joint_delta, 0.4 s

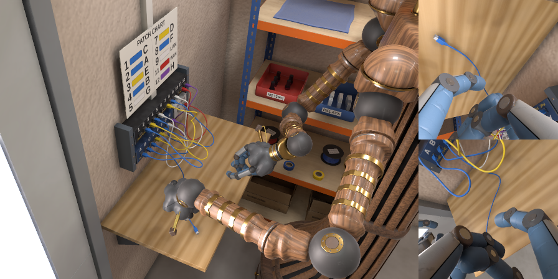R joints -14 31 -72 112 -19 -115 -101, 467 243 238, 74 2 -68, -68 7 -73, 0, tips 0 18 151, 27 0 179, 0 -24 110, -27 0 179. L joints 90 76 -108 108 -88 49 65, 612 430 187, 35 -45 -82, 63 76 -14, 0, tips 0 -33 116, 20 1 179, -1 8 149, -20 1 179. Torso joints 484. Base. Camera 266 1226 1254, 22 -72 -66, -94 -34 5

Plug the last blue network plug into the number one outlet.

Rt500503497i500500500m500498503r499500500 L429581462531405568688500t500499504i500500500m501509491r500500500 B500500500
